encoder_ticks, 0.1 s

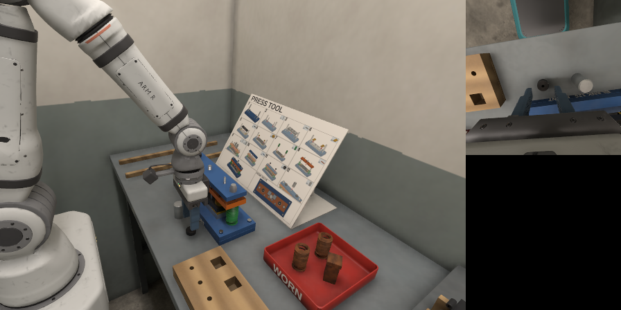R joints 6 7 138 1 35 -4, 386 -35 49, 0 1 -100, 5 100 1, 43. Torso joints 410. Base. Camera 187 -529 490, 48 76 -44, 85 -52 4
2121,2123,3621,2057,2446,2001,43,410,0,0,2048

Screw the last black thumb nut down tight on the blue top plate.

2117,2134,3626,2045,2429,1977,43,410,0,0,2048
